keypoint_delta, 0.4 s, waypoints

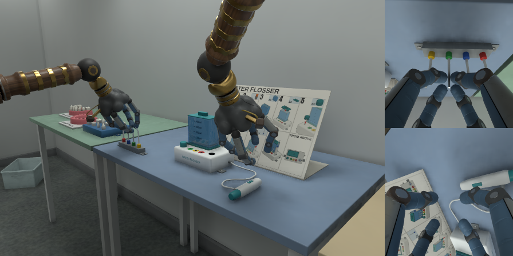R 172 252 795, 43 85 31, -86 27 44, 60, tips 0 -40 179, 40 0 179, 0 40 179, -40 0 178. L -255 260 1149, 40 83 40, -91 39 9, 16, tips 0 18 178, 18 0 179, 0 -18 179, -18 0 179. Base. Camera 365, 0 23 97, 100 1 0

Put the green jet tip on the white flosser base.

R500500500496501501504498498t500500500i500500500m500499500r500500500 L500499501508498497491505499t500496500i495500500m500506500r506500500 B500500500
